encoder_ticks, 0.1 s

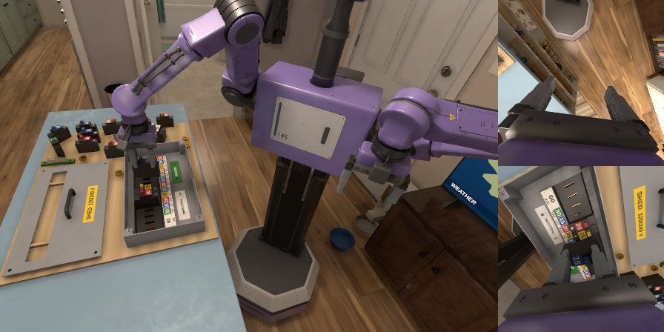R joints 151 -16 -39 125 55 -56 100, 366 -409 1002, -1 0 -100, 56 -83 0, 39. L joints 148 65 67 137 -14 -116 108, 300 197 1135, 0 0 -100, 0 100 0, 94. Torso joints 765. Base. Camera 806 108 1562, -70 -28 -66, -44 89 9
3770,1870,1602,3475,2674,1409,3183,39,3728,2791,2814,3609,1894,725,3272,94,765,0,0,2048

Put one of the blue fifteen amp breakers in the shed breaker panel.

3740,1889,1683,3403,2650,1431,3175,29,3728,2792,2814,3610,1893,726,3272,94,765,0,0,2048
